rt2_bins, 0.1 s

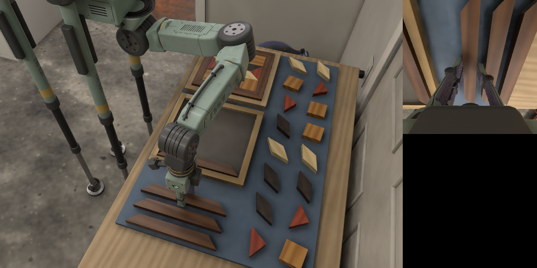R 533 -430 42, 0 0 -100, 0 -100 0, 29. Base. Camera 716 -825 878, -19 58 -79, 95 31 0

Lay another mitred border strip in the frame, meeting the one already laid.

0 128 128 133 128 128 128 202 128 128 128
